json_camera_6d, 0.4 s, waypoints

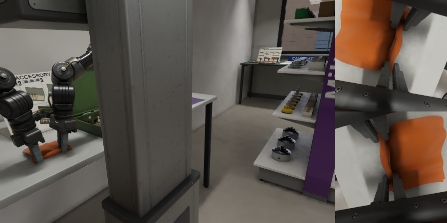R -405 140 833, -11 97 21, -81 -21 55, 11. L -457 164 763, 8 89 44, 81 20 -56, 8. Base. Camera 391, -2 -95 -30
{"right": {"position": [-0.405, 0.140, 0.833], "rotation": [-0.580, 0.105, -0.808, -0.807, -0.208, 0.553], "gripper": 0.011}, "left": {"position": [-0.457, 0.164, 0.763], "rotation": [0.587, -0.402, 0.703, 0.806, 0.204, -0.556], "gripper": 0.008}, "base": [0.000, 0.000, 0.000]}

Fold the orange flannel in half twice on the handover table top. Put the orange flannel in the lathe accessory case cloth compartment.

{"right": {"position": [-0.409, 0.140, 0.836], "rotation": [-0.579, 0.105, -0.808, -0.808, -0.206, 0.552], "gripper": 0.007}, "left": {"position": [-0.461, 0.164, 0.766], "rotation": [0.587, -0.401, 0.703, 0.806, 0.206, -0.555], "gripper": 0.008}, "base": [0.000, 0.000, 0.000]}
